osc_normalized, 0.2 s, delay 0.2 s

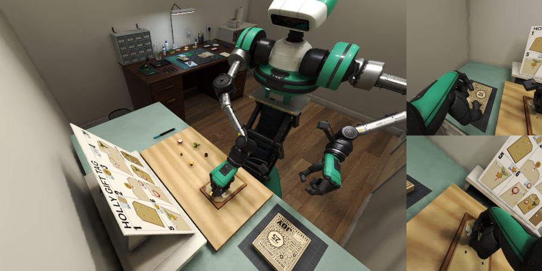R 615 77 895, 7 -1 -100, 98 -19 7, 0, tips 17 40 105, 20 50 106, 7 44 71, -10 40 62, -22 39 56. L 488 303 1022, 50 -42 -76, -79 -57 -21, 14, tips 17 -26 106, 17 -68 108, 7 -43 74, -10 -40 66, -21 -39 60. Base. Camera 953 272 1543, -56 -48 -67, -65 76 0

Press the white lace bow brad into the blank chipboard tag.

[-0.001, 0.000, -0.008, 0.000, 0.000, 0.000, 1.00, -0.005, -0.031, 0.018, -0.007, 0.029, 0.016, 0.000, 0.000, -0.018, 0.000, 0.006, -0.005, -0.003, 0.005, -0.008, 0.000, 0.000, 0.000, 0.000, 0.000, 0.000, 0.70, 0.000, 0.000, 0.000, 0.000, 0.000, 0.000, 0.000, 0.000, 0.000, 0.000, 0.000, 0.000, 0.000, 0.000, 0.000, 0.000, 0.000, 0.000]
